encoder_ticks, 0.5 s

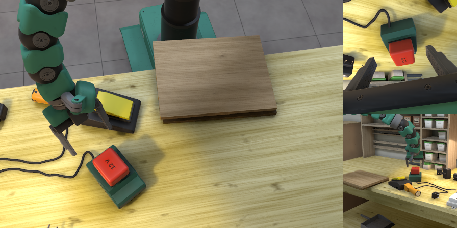R joints 15 27 24 9 28 20 -102, 602 -433 131, 45 21 -87, -42 91 0, 94. Torso joints 412. Camera 952 -366 973, -39 15 -91, 27 96 4
2221,2358,2322,2153,2363,2278,887,94,412

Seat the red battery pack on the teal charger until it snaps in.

2223,2354,2328,2155,2345,2281,884,94,411
